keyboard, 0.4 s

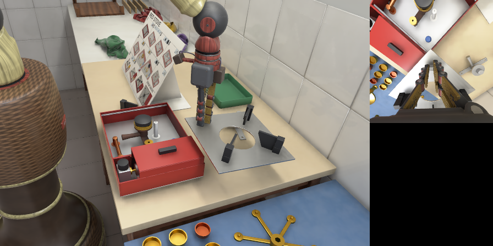R 76 482 698, 2 100 -1, 41 0 91, 11. Base. Camera 632, 3 58 81, 100 -5 0

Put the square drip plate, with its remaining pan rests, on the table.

> d32 f35 s12 x11
